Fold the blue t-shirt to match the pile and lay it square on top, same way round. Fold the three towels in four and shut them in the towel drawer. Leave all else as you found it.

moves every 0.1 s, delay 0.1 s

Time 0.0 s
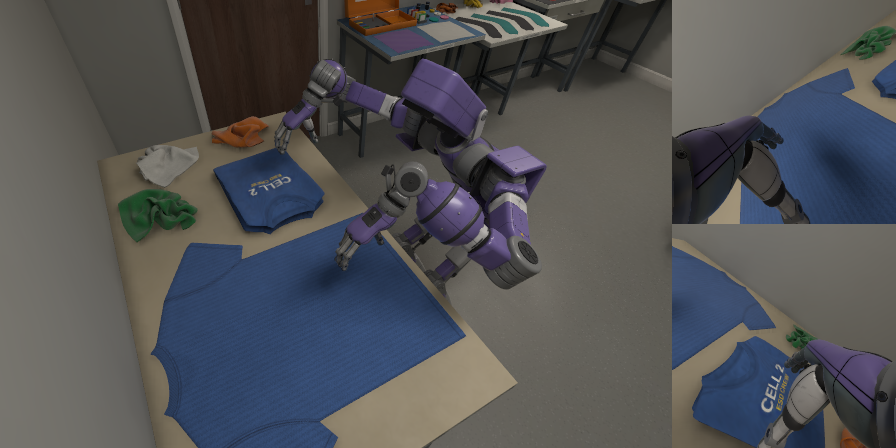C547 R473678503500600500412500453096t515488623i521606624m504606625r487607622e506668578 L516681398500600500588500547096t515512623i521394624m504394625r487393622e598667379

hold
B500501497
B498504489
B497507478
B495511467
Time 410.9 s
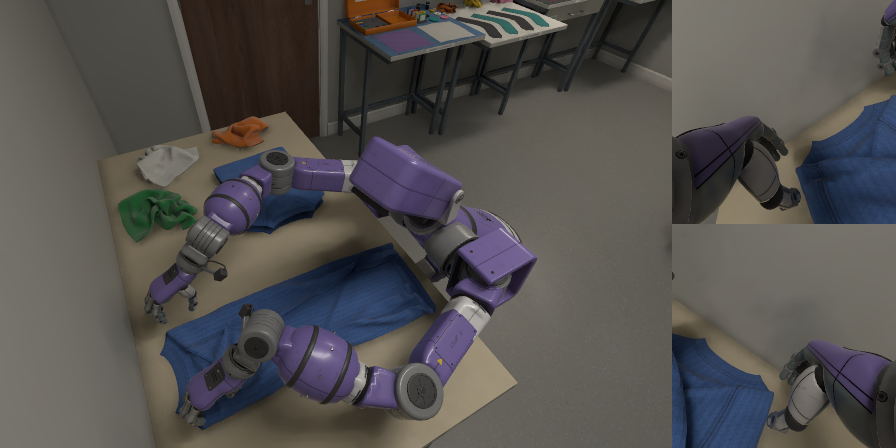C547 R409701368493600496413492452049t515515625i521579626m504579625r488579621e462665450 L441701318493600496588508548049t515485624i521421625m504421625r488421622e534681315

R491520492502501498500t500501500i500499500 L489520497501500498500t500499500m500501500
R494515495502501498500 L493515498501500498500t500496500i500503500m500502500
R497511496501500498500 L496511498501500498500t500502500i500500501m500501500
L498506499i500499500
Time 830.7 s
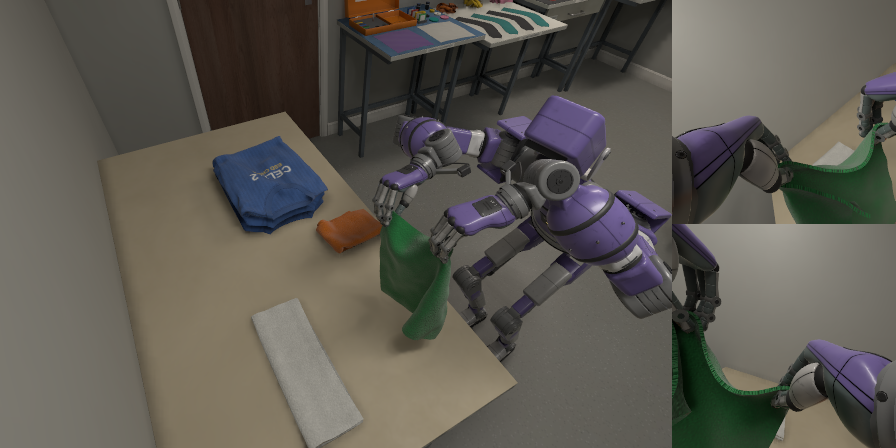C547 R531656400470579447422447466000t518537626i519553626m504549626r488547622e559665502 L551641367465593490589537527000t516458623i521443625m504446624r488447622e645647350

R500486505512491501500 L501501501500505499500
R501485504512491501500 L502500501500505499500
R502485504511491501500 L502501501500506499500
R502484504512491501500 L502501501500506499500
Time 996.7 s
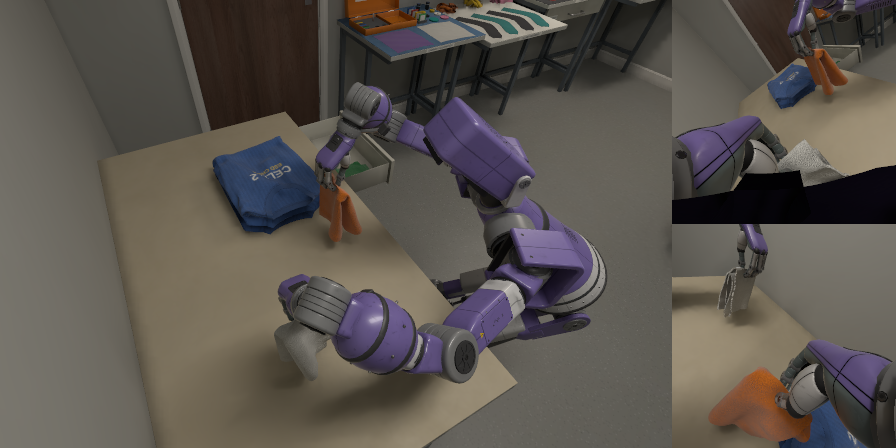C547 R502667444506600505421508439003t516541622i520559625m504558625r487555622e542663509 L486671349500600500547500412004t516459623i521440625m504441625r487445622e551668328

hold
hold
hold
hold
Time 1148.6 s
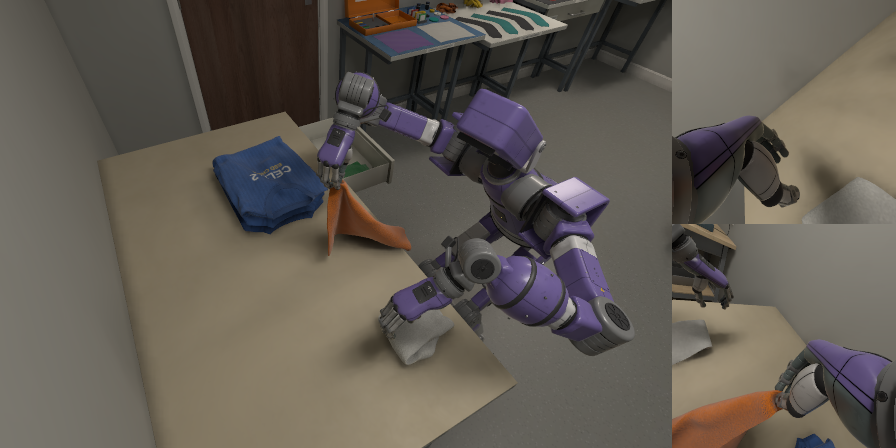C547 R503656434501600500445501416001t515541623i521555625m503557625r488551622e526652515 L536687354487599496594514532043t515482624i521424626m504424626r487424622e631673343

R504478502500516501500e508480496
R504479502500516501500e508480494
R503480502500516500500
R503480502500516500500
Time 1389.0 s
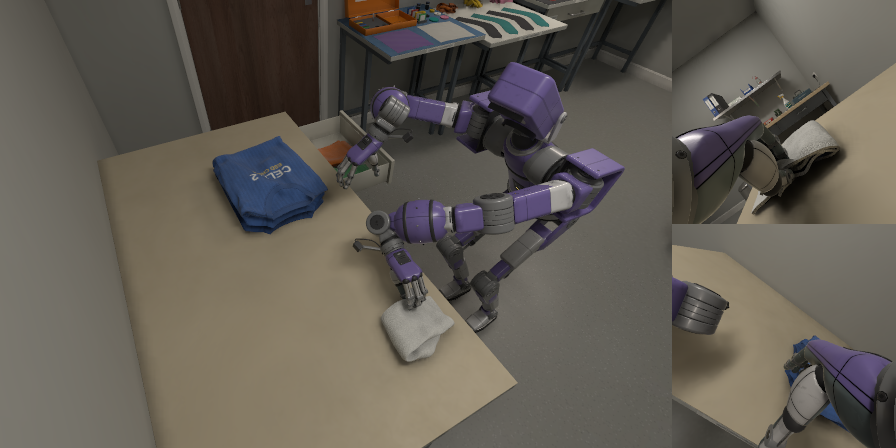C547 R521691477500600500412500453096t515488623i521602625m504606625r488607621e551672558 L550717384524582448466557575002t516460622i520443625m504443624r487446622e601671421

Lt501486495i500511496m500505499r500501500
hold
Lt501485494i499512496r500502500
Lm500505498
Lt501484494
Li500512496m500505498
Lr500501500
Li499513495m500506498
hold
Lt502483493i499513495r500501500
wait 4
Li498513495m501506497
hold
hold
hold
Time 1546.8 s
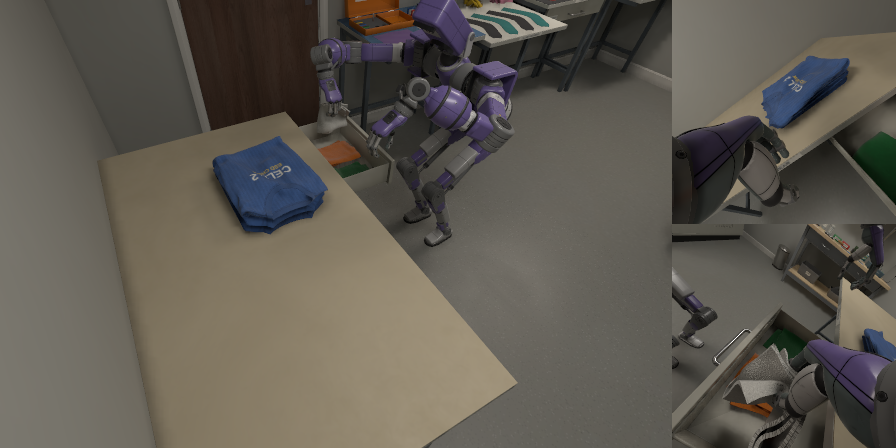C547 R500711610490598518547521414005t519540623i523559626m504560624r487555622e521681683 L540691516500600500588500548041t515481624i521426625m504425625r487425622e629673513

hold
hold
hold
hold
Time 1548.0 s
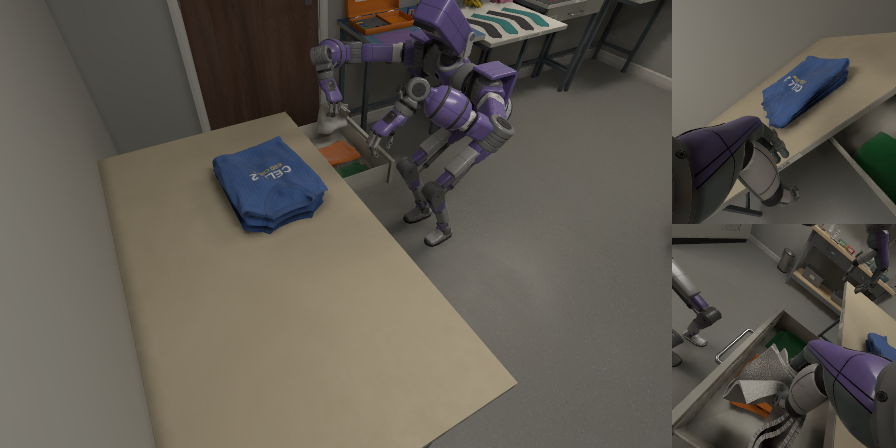C547 R500712610490598517550520416005t519540623i523559626m504560624r487555622e521681682 L540691516500600500588500548041t515481624i521426625m504425625r487425622e629673513

R501506500499491499500
R501507501499491500500
R501509500500490500500
R501510500500490500500
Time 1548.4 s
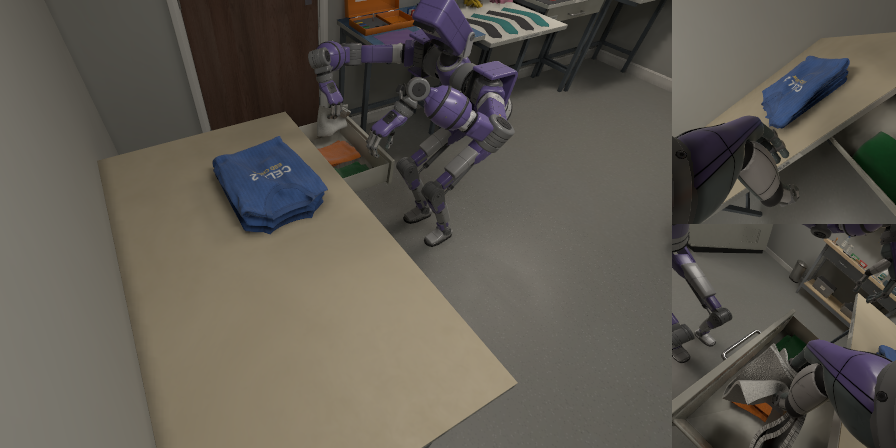C547 R500714610488598515562519424005t519540623i523559626m504560624r487555622e521683681 L540691516500600500588500548041t515481624i521426625m504425625r487425622e629673513

R501511500500490499500
R501512500499491499500
R501514499500494501500
R501516498502497502500
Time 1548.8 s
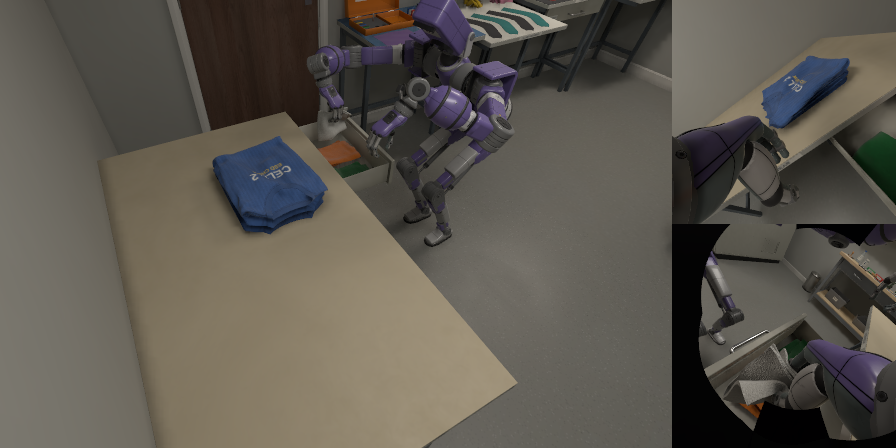C547 R501719610487598512572517433005t519540623i523559626m504560624r488555622e521685679 L540691516500600500588500548041t515481624i521426625m504425625r487425622e629673513

R502515497503499503500
R503514495503499504500
R505511492504500506500e499498494
R508509488506500507500
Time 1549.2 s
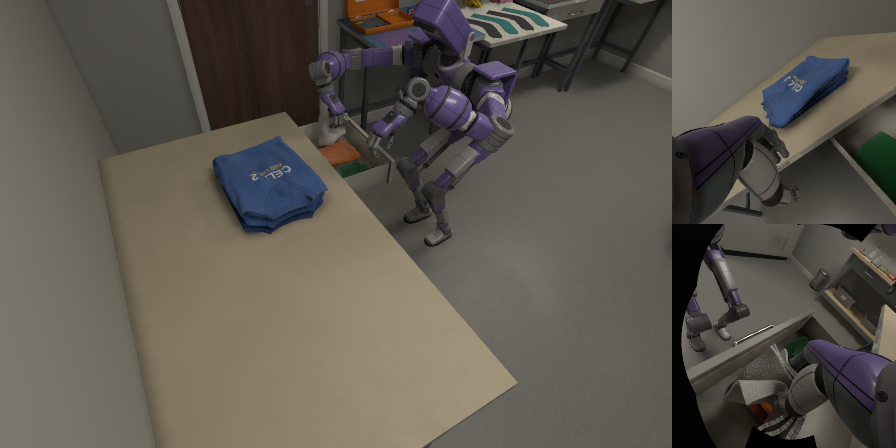C547 R501725609483597515573522435005t520540623i523559626m504560624r488555622e521687678 L540691516500600500588500548041t515481624i521426625m504425625r487425622e629673513

R509507485506500507500r500499500
R509507485506500507500
R508508486506501507500
R509509486506502507500
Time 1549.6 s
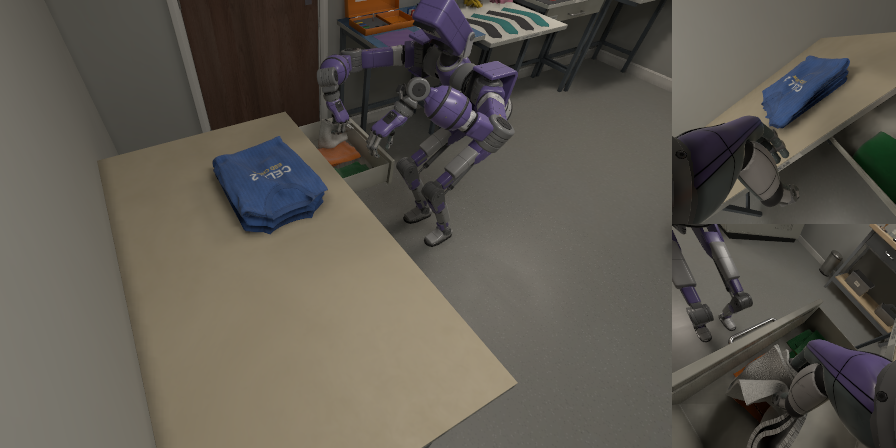C547 R504728604474594523570535437005t519540623i523559625m504559624r487554622e521686673 L540691516500600500588500548041t515481624i521426625m504425625r487425622e629673513

R509511486506502506500
R508511487506502506500
R508512487506502507500
R508512488506501507500
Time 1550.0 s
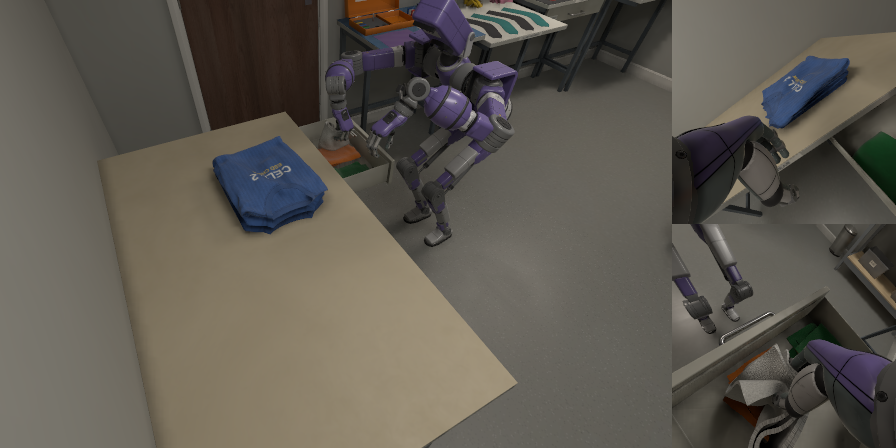C547 R507732599467589531565545439005t519539623i523559625m504559624r488554622e521687666 L540691516500600500588500548041t515481624i521426625m504425625r487425622e629673513

R507512488507501507500
R506513489507502507500
R506512490505502506500m500494498
R505511493504501505500
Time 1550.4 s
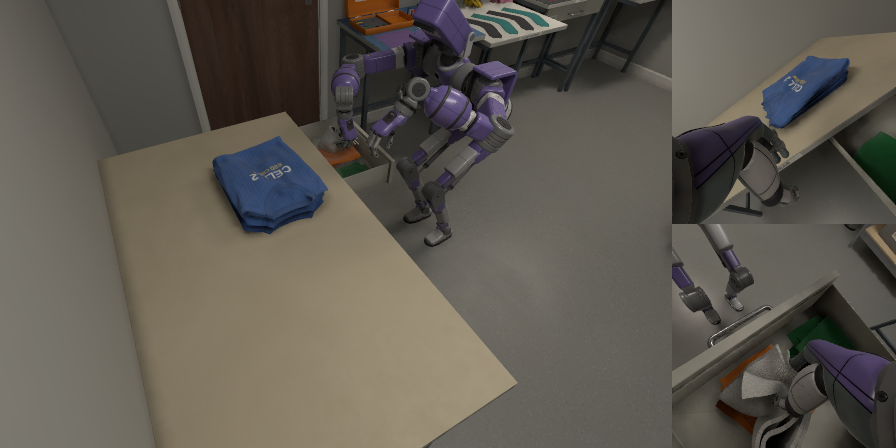C547 R510737594459582541558558443005t519539623i523559625m504559624r488554622e523687658 L540691516500600500588500548041t515481624i521426625m504425625r487425622e629673513

R503508495503500504500
R502505496503500503500
R502503498t500525489i497483494
hold
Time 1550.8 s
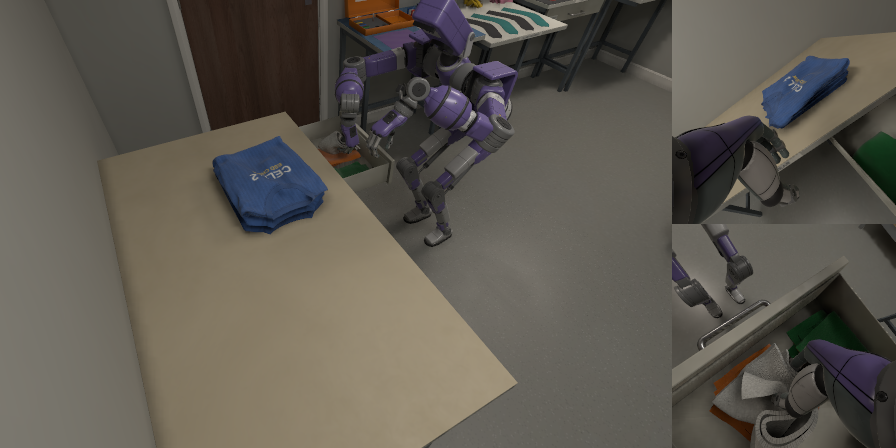C547 R511741592455577545554564445004t519539623i523559625m504559624r488554622e524688654 L540691516500600500588500548041t515481624i521426625m504425625r487425622e629673513

hold
Rt501526488i500482493m500494497r500499500
hold
R500500500500501500500
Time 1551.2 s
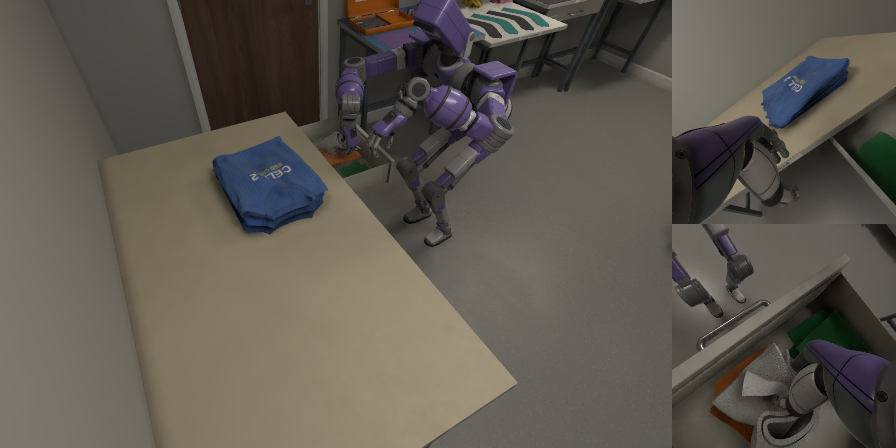C547 R511741592455577546554564445004t518539624i521559626m504559624r487554622e524688653 L540691516500600500588500548041t515481624i521426625m504425625r487425622e629673513

R499500500t500525488m501494498
Rt499519492i498486495m501495499r500501500
R499499501t497505498i498495498m500499500r500505500
Rt496496500i499501499m500501500r500507500
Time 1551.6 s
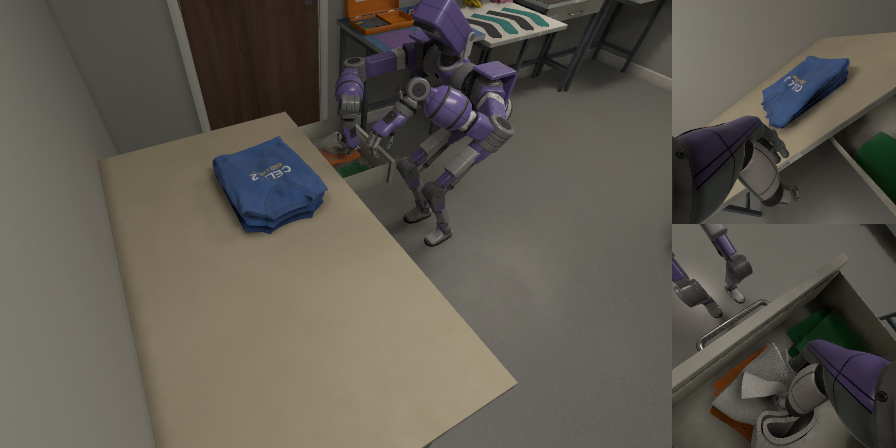C547 R511741592455577546553564445005t519539624i522559626m504559625r487554622e524688653 L540691516500600500588500548041t515481624i521426625m504425625r487425622e629673513

R499499501t496495500m500501500
R498499501t496493500i500503499m500504500r500506500
R498499502t498495500
R498499502t498493500i500506500m500506500r500505500
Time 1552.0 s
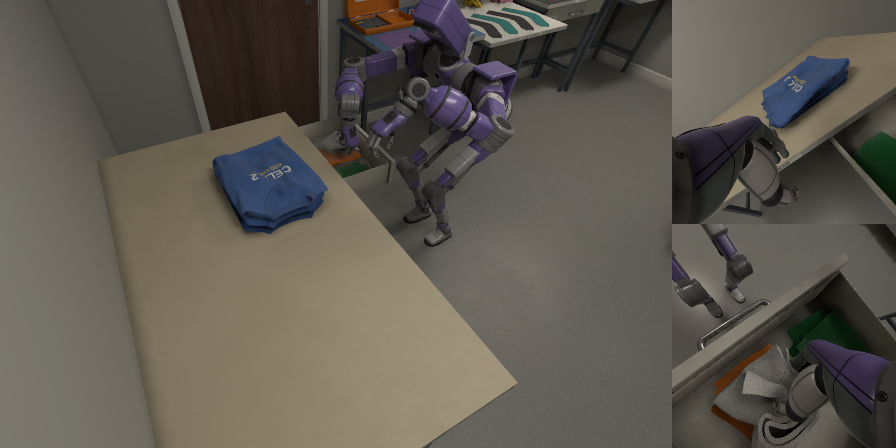C547 R511740592455577546553564445014t515532624i521562625m504561625r487561622e524688654 L540691516500600500588500548041t515481624i521426625m504425625r487425622e629673513

R499499502t500496500i500504500m500503500
R499499501t501496500i500504500m500504500r500505500
R499499501
R499499501t501497500i500503500m500504500r500504500
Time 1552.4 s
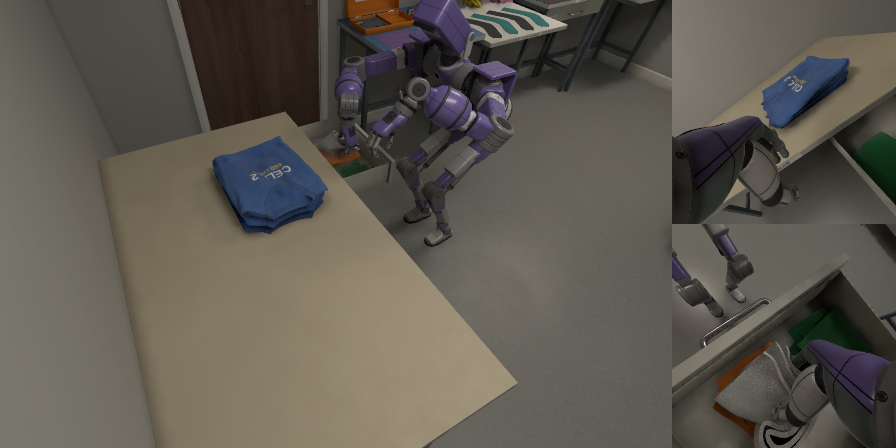C547 R510740593455577546553564445025t514527624i521567625m504566625r487566622e524688654 L540691516500600500588500548041t515481624i521426625m504425625r487425622e629673513

R499499501t500497500i500503500r500503500
Rm500503500r500503500
R499499500
hold
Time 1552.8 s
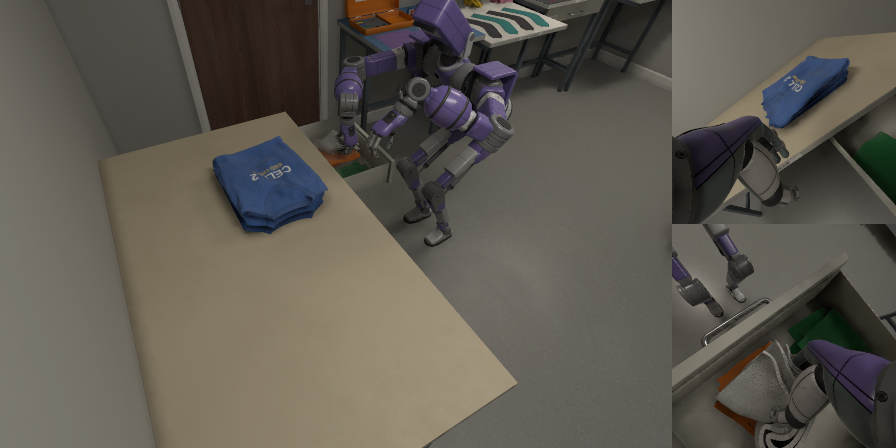C547 R510740593455577546553564445033t515523624i521571625m504571625r487571622e524688655 L540691516500600500588500548041t515481624i521426625m504425625r487425622e629673513

hold
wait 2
R500500500499500499500t500499500i500501500m500501500r500501500
R500500500498500498500t500497500i500503500m500503500r500503500
R500500499497501497500m500502500
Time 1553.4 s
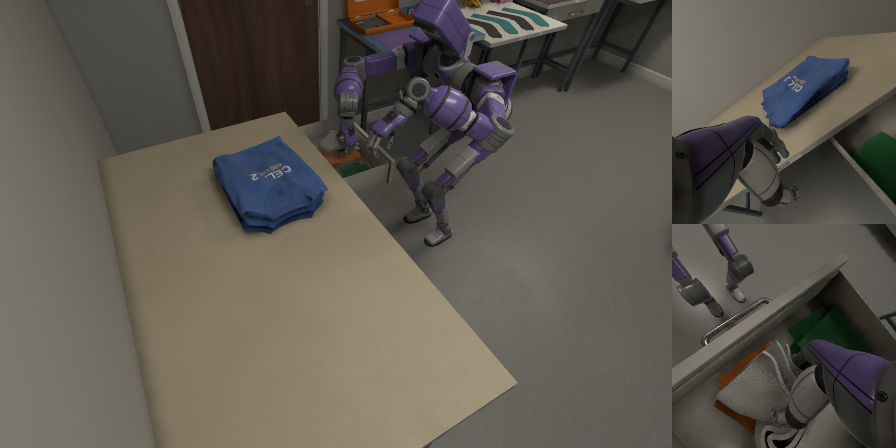C547 R510740593455577546553564445034t515523624i521572625m504572625r487572622e524688655 L540691516500600500588500548041t515481624i521426625m504425625r487425622e629673513

R501500498496501496500t500497500i500503500m500502500e499499504
R501500498495501495500t500496500i500503500m500503500r500503500
R500499498494501494500
R500499498493502494500t500495500i500504500m500504500r500504500
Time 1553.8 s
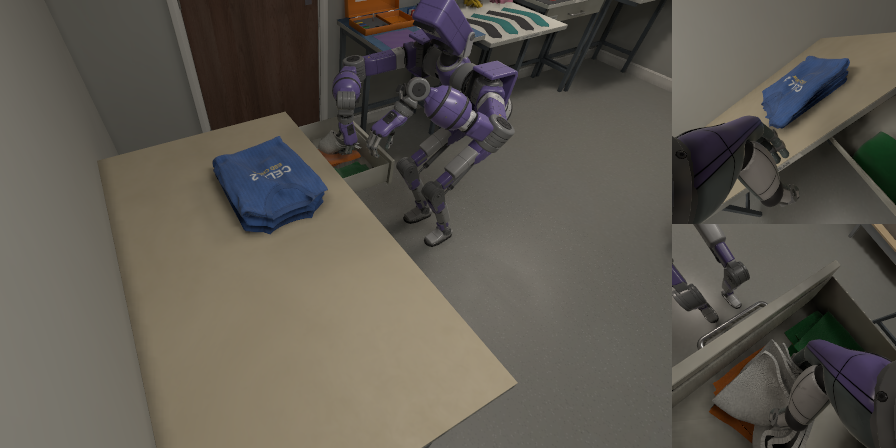C547 R510740593460582542556558441041t515519624i521575625m504575625r487576622e523688656 L540691516500600500588500548041t515481624i521426625m504425625r487425622e629672513

R500499498493502493500t500497500i500502500
R501500499493501493500t500495500i500505500m500505500r500505500
R500500499493501494500t500498500i500502500m500502500r500502500
R500500499493502494500t500495500i500505500m500505500r500505500
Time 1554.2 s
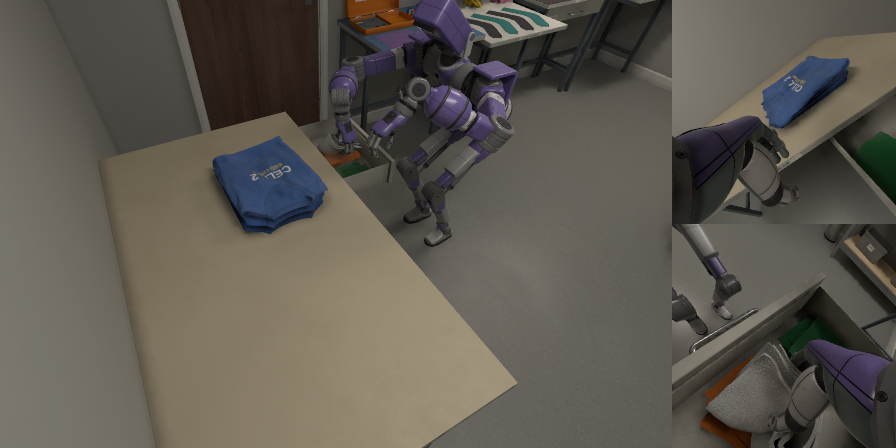C547 R510740592468588535559548435049t515515624i521579625m504579625r487579622e523690660 L540691516500600500588500548041t515481624i521426625m504425625r487425622e629673513

R500499498493502494500t501498500i500502500m500502500r500502500
R499498499493502494500t501495500i500505500m500504500r500505500
R498498498493502494500t500498500i500502500m500502500r500502500
R497497498493502494500t500495500i500504500m500504500r500504500
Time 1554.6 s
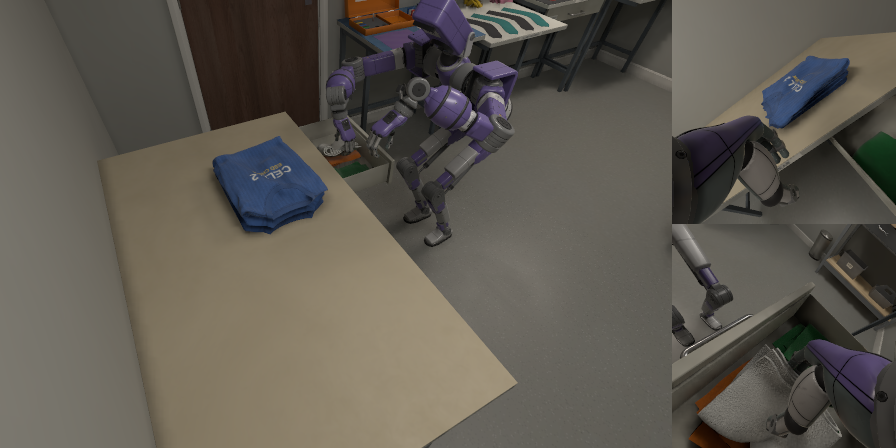C547 R511739591477594526561534429059t515510624i521584625m504584625r487584622e523692663 L540691516500600500588500548041t515481624i521426625m504425625r487425622e629673513

R496497498493502494500t500498500i500501500m500502500r500501499
R496498499493502494500t500496500i500504500m500504500r500504499
R495498498493502494500r500503500
R493499497495502496500
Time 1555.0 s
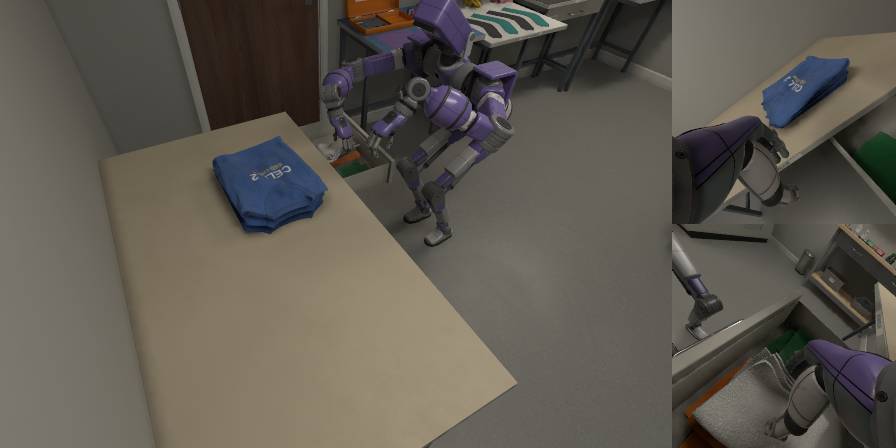C547 R510738589486598517562522424066t515506624i521587625m503588625r487588621e523694666 L540691516500600500588500548041t515481624i521426625m504425625r487425622e629673513

R492499496497502497500
R492500495498501498500
R491500495498501499500
R491500495498501499500
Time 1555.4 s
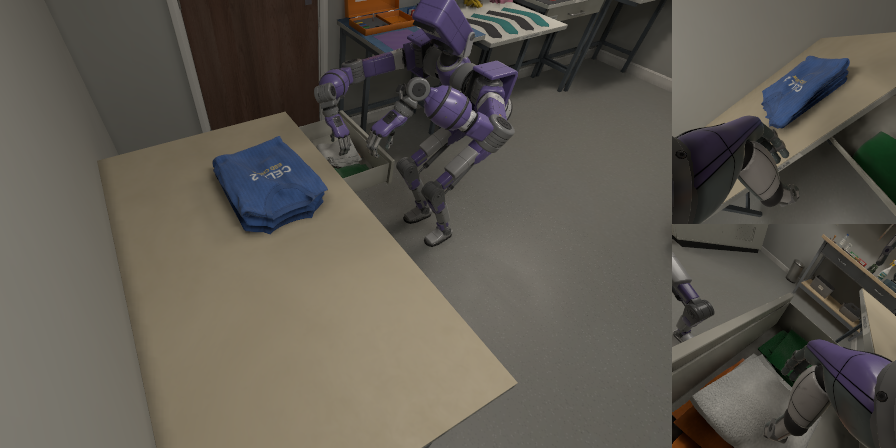C547 R507738588492599512561514422070t515504624i521590625m503590625r487590622e523695665 L540691516500600500588500548041t515481624i521426625m504425625r487425622e629673513

R490500495498502499500
R490500495498501499500
R491500495498501499500
R491500495498501499500
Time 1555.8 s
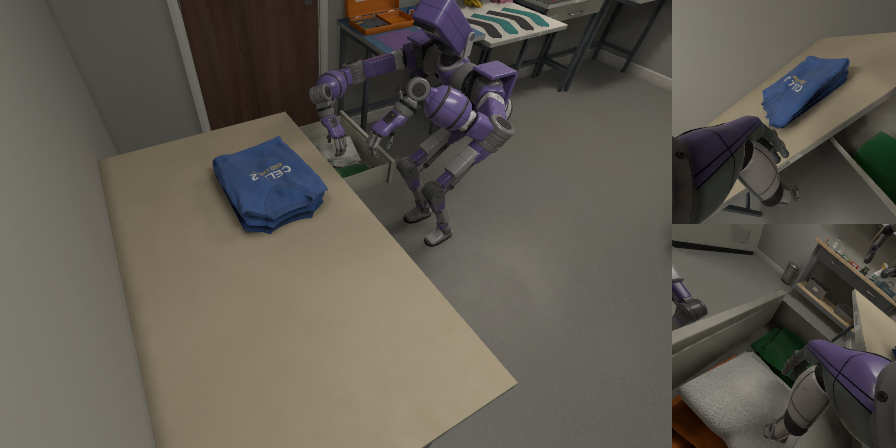C547 R503738586493599509559511420070t515504624i521590625m503590625r487590622e524695662 L540691516500600500588500548041t515481624i521426625m504425625r487425622e629673513

R491500495499502499500
R491499495
R491499495499501500500
R492500495499501500500
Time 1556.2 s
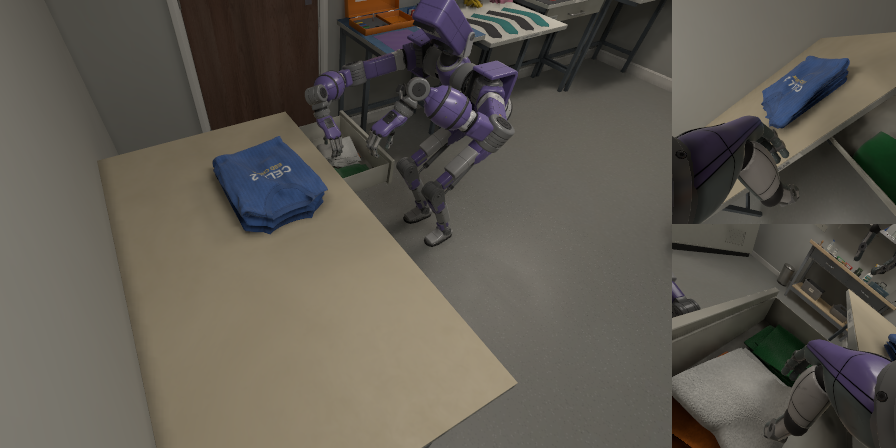C547 R500738584495600507558509419070t515504624i521590625m503590625r487590622e524694659 L540691516500600500588500548041t515481624i521426625m504425625r487425622e629673513

R493501497499501500500
R495500498499501500500
R496500498
hold
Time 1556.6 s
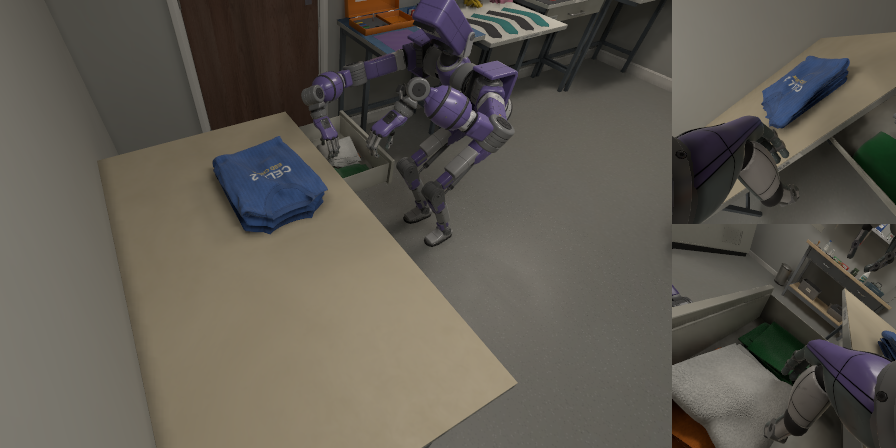C547 R496738582496600506557507418070t515504624i521590625m503590625r487590622e524693656 L540691516500600500588500548041t515481624i521426625m504425625r487425622e629673513

hold
hold
R500495501500501499500
R501490501499503499500e497494507
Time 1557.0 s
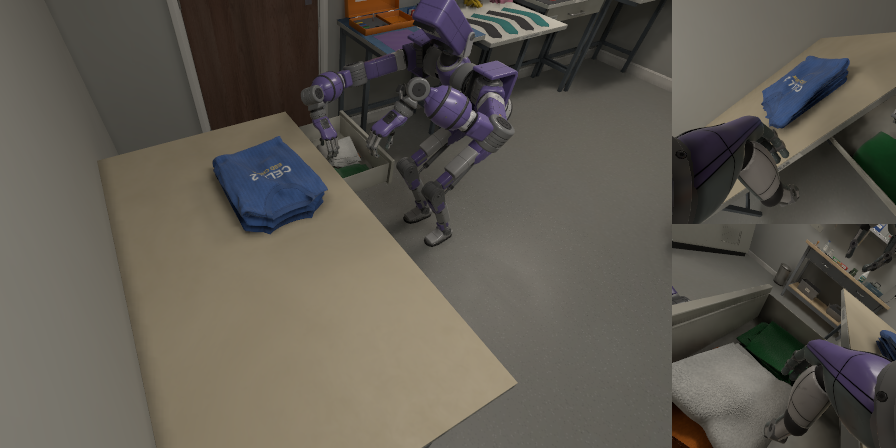C547 R496738582496600506557507418070t515504624i521590625m503590625r487590622e525693655 L540691516500600500588500548041t515481624i521426625m504425625r487425622e629673513

R502483501498504499500
R502479502497505498500
R503475503496508497500
R505473504496511498500t500501500i500498500m501499500r500498500
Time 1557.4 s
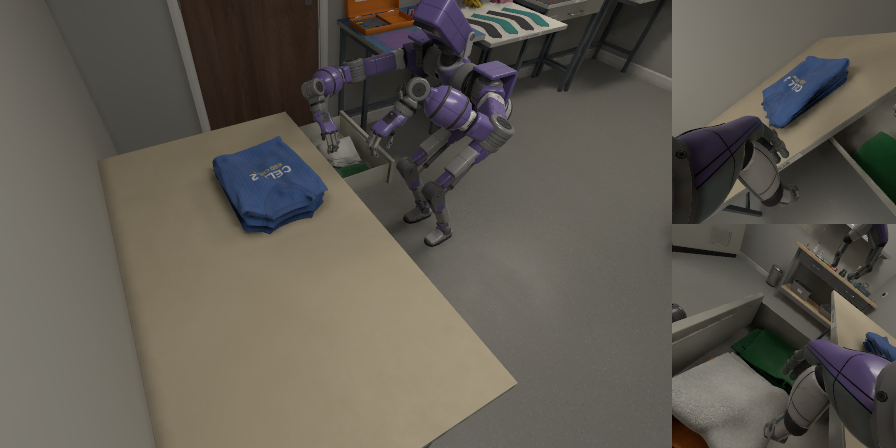C547 R497731582498600503552503414070t515504624i521590625m503590625r487590622e523691659 L540691516500600500588500548041t515481624i521426625m504425625r487425622e629673513

R506475504497515499500
R506480504498516499500t500502500i500498500m500498500r500498500
R506484504498517499500t500506500i500497500
R506485504498518500500t500502500i500498500m500498500r500498500
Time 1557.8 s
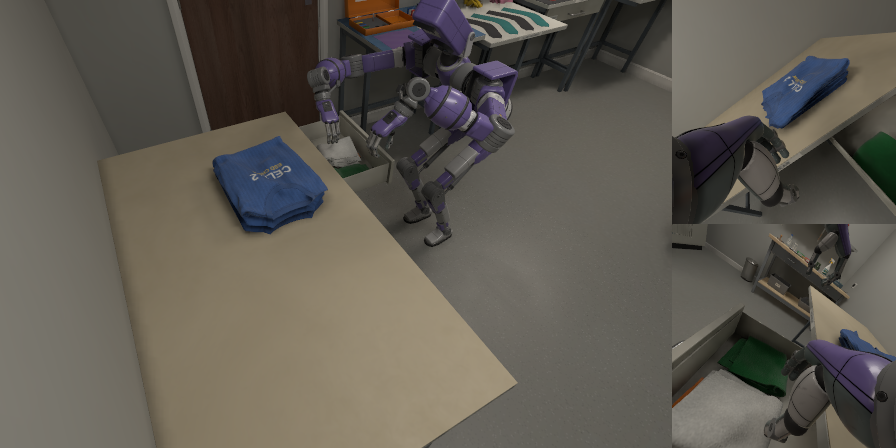C547 R499721584500600499533499405067t515506624i521588625m504588625r487588622e522690668 L540691516500600500588500548041t515481624i521426625m504425625r487425622e629673513

R507485504498518500500t500505500i500497500
R508486504498518500500t500501500i500499500m500497500r500498500e499493520
R508487504498517499500m500498500e499492519
R507489504498517499500i500499500m500498500r500498500
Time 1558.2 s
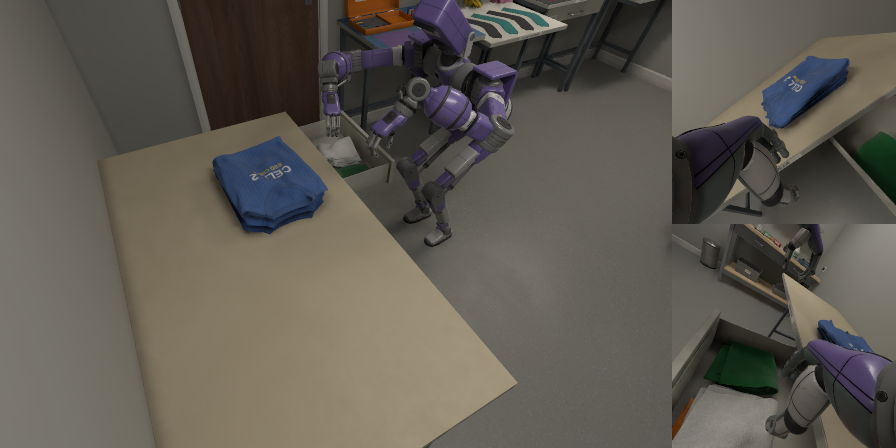C547 R502716585499600496510497401060t515510624i521585625m504586625r487587622e521688677 L540691516500600500588500548041t515481624i521426625m504425625r487425622e629672513

R507489504499518500500
R508490504499518500500t500501500i500498500m500498500r500498500
R509491504498517500500t500506500i500497500r500498500
R509492504498518500500t500502500m500498500
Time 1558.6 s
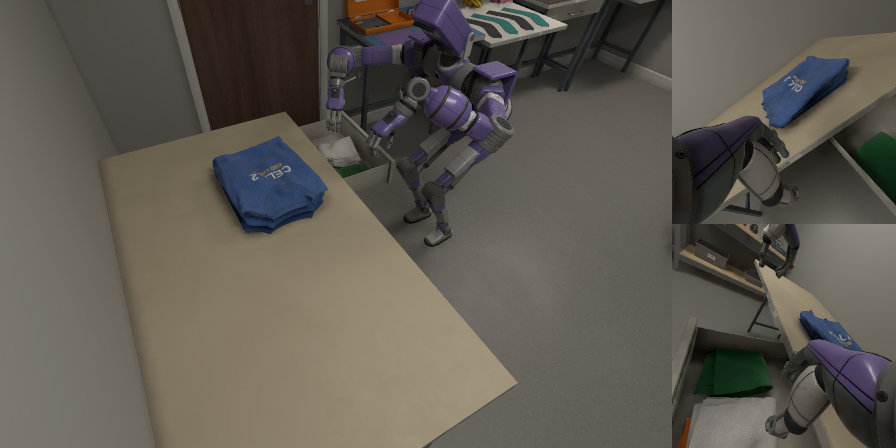C547 R505711587498600494483494402058t515510624i521583625m504584625r487584622e521686683 L540691516500600500588500548041t515481624i521426625m504425625r487425622e629673513

R509494505499518500500t500505500i500496500m500498500r500498500
R509495505499517500500t500511499i500493499m500496499r500498500
R508497504499515500500t500499500i500499500m500498500
R507499503499513500500t500496500r500499500
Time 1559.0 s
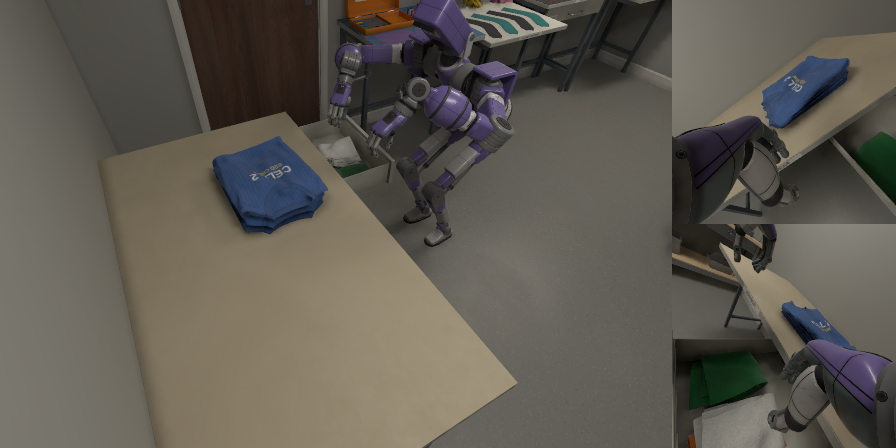C547 R508709588496600493462492408048t515517624i521578625m504581625r487582622e522684686 L540691516500600500588500548041t515481624i521426625m504425625r487425622e629673513

R506500502499510500500
R504500502499507500500t500498500
hold
R501500501
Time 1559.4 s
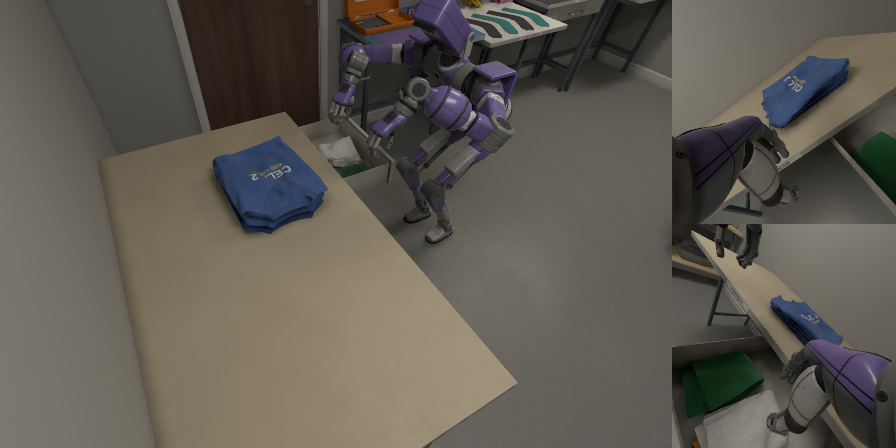C547 R511708589495600492448491415052t515513624i521580625m504580625r487581622e522684686 L540691516500600500588500548041t515481624i521426625m504425625r487425622e629673513

hold
hold
B499500500
B491500500
B476500500
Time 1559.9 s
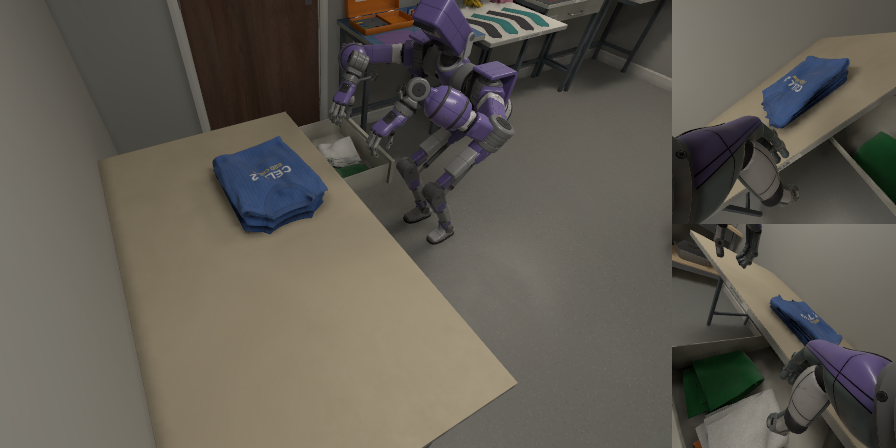C547 R511708590495600492448491415052t515513624i521580625m504580625r487581622e522684687 L540691516500600500588500548041t515481624i521426625m504425625r487425622e629673513

R502499500500500500500 B459500499
B448500499
R502498501 B445500499
B452500500
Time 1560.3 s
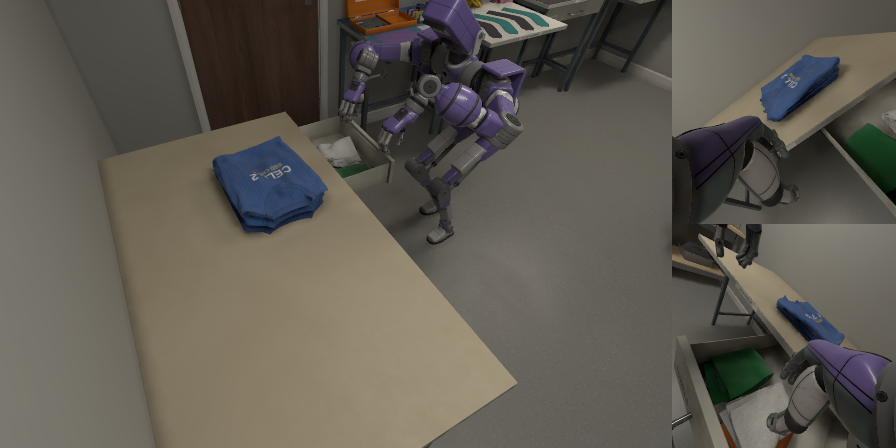C547 R524708596496600492448491415052t515513624i521580625m504580625r487581622e534684693 L552691524500600500588500547041t515481624i521426625m504425625r487425622e641673520

B463500500
B481500500
hold
hold
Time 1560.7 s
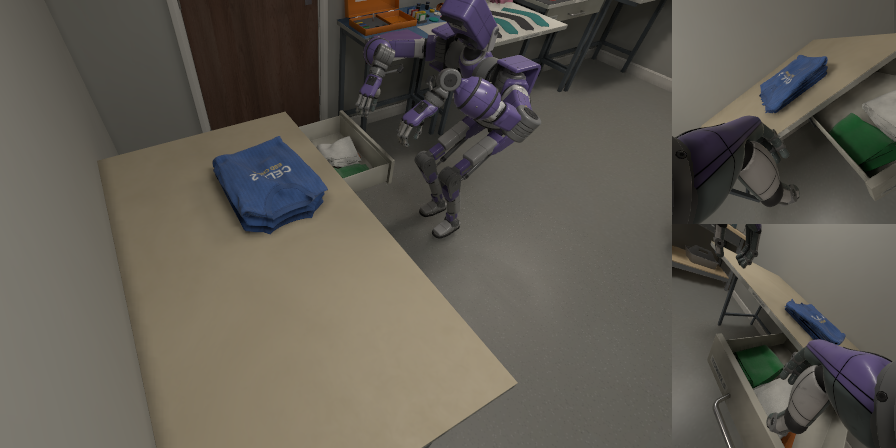C547 R538708604495600492448491415052t515513624i521580625m504580625r487581622e548684701 L566690531500600500588501548041t515481624i521426625m504425625r487425622e655673527

hold
hold
hold
hold
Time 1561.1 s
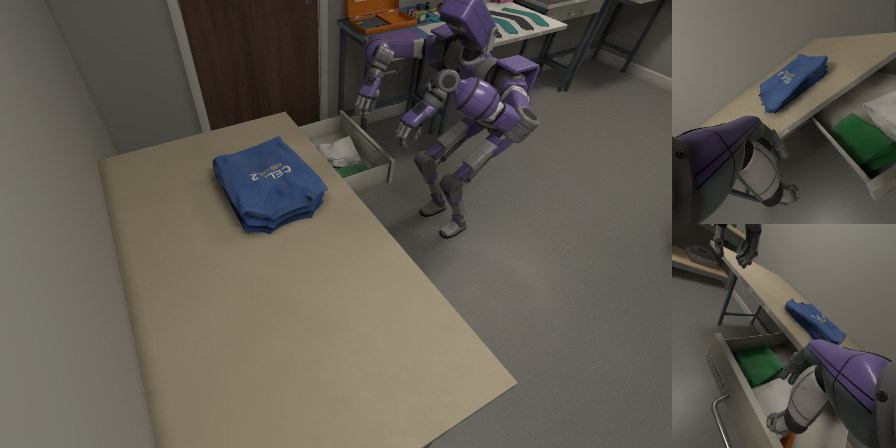C547 R537708604495600492447491415052t515513624i521580625m504580625r487581622e548684701 L565691531500600500588500547041t515481624i521426625m504425625r487425622e654673527

R502501501499502501500r500499500
R506501502498504502500t500501500
R509503503496506504500m500499500r500499500
R511505503495508505500t500502500i500499500m500498500r500498500
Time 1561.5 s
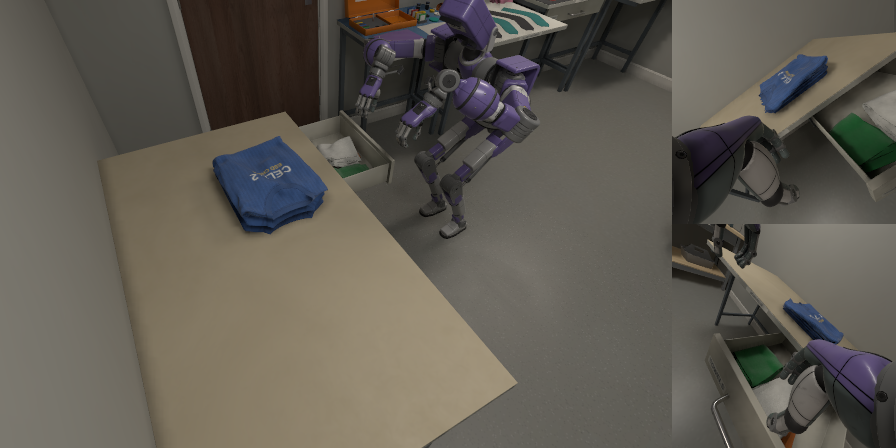C547 R538708604494599491445489417052t515513624i521580625m504580625r487581622e548685701 L565691531500600500588500547041t515481624i521426625m504425625r487425622e654673527

R514508504494510507500t500506500i500497500
R516510505494512507500t500502500i500498500m500498500r500498500
R517512505493513508500t500505500i500497500m500498500
R516514504493513508500t500510499i500494500m500496500r500498500
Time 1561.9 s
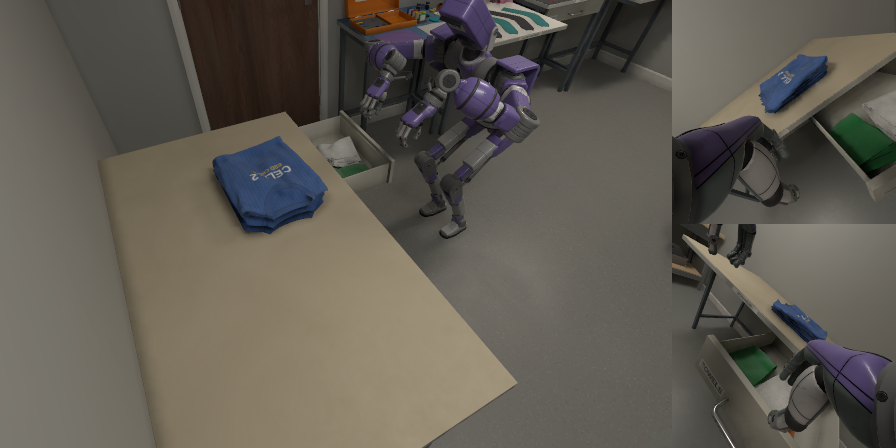C547 R543711606483597484436477427046t515517624i521578625m504578625r487579622e549688703 L565691531500600500588500547041t515481624i521426625m504425625r487425622e654673527

R514516504492513508500t500502500i500499500m500499500
R513517503493513508500t500498500i499500500r500498500
R512518503493513509500t500495501i500502500m499500500
R510518503492513509500t500498500i500499500m500498500r500498500e504521484
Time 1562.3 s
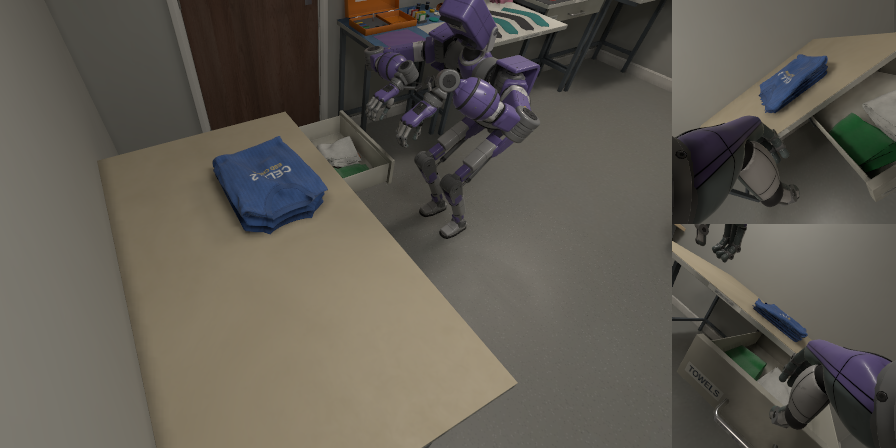C547 R548717607469593479427463443039t515521624i521575625m504576625r487577622e550696700 L565691531500600500588500547041t515481624i521426625m504425625r487425622e654673527

R508520504492511510500e506521489
R507522503492507511500t500501500i500498500m500498500r500498500e508522493
R507524503492504513500t500505500i500498500e509522499
R506527503492502514500t500501500m500498500r500498500
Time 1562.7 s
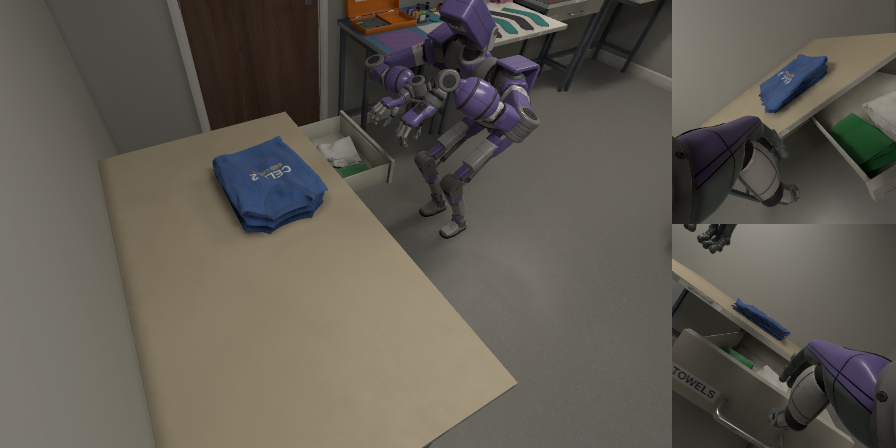C547 R551725608453584474426446459040t515519624i521574625m504574625r487575622e552705695 L565691531500600500588500547041t515481624i521426625m504425625r487425622e654673527

R506529503492500515500t500504500i500497500
R505532503492500515500t501510498i500494499m500496499
R504529502493500514500t500502500i500499500m500499500r500499500e510519502
R503525501494499511500t500498500
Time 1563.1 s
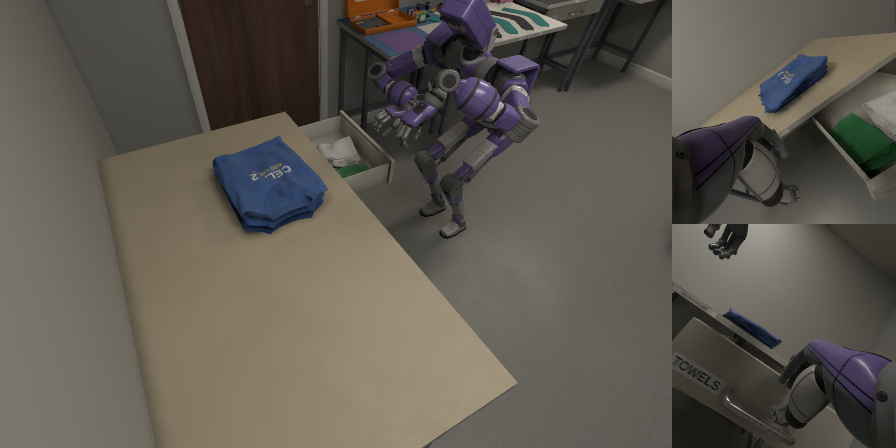C547 R553736609437570466438428468031t515525624i521570625m504572625r487573622e557715697 L565691531500600500588500547041t515481624i521426625m504425625r487425622e654673527

R502519500496499508500t499494501
R501514501497500506500
R500508501
hold
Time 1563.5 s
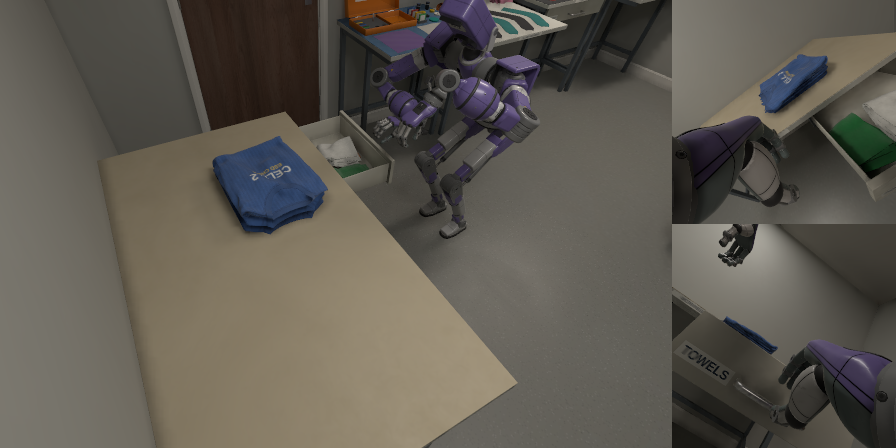C547 R554744609429558461449419472033t515523624i521571625m504571625r487572622e560720697 L565691531500600500588500547041t515481624i521426625m504425625r487425622e654673527

R500500500500500500500
hold
R500500499
R498501499
R496503498
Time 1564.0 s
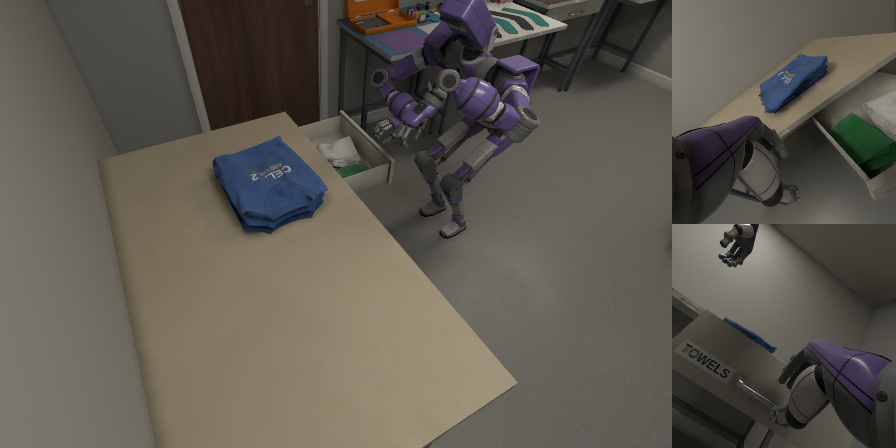C547 R554745609428557461449418473034t515522624i521571625m504571625r487572622e561721697 L565691531500600500588500547041t515481624i521426625m504425625r487425622e654673527

R496503498
R496503498
R496504498
R495504498
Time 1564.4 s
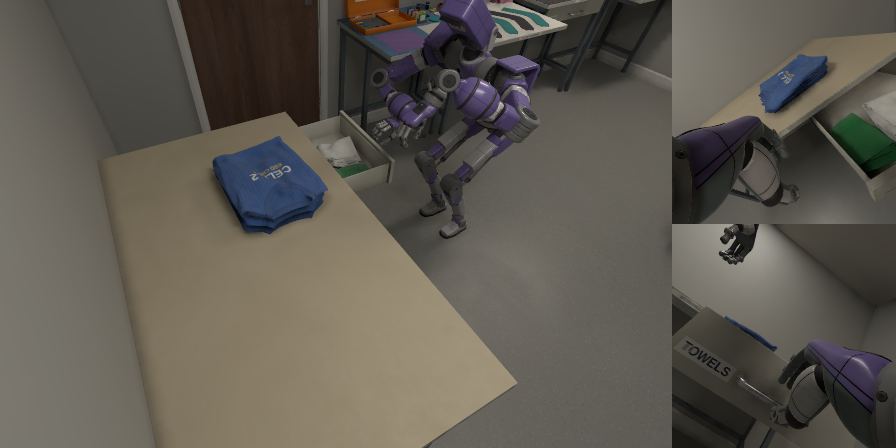C547 R552746609428557461449418473034t515522624i521571625m504571625r487572622e561721697 L565691531500600500588500547041t515481624i521426625m504425625r487425622e654673527

R496504497
R496503497
R496503498e498498497
R496503498
